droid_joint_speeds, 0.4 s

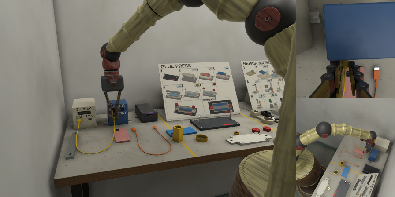R joints -30 36 17 71 0 56 35, 643 354 902, 0 -1 -100, -9 -100 1, 11. Torso joints 162. Camera -235 524 1235, 90 -34 -28, -35 -94 0

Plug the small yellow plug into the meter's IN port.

[0.01, 0.04, -0.02, -0.05, 0.00, 0.03, -0.01, 1.00, 0.000]
